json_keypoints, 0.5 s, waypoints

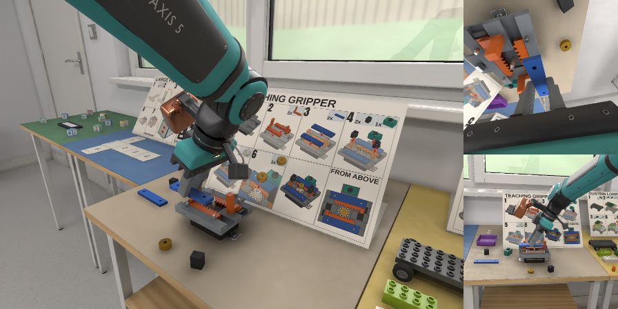R 526 0 106, 22 43 -88, -89 46 0, 23. Camera 78 -177 351, 92 19 -35, 20 -98 -1
{"arm": {"points": [499.5, -51.3, 211.3, 544.9, -9.8, 106.1, 507.0, 9.8, 106.1]}}

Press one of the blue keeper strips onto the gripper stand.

{"arm": {"points": [495.1, -70.8, 192.7, 530.1, -24.5, 87.2, 512.3, -15.2, 87.3]}}
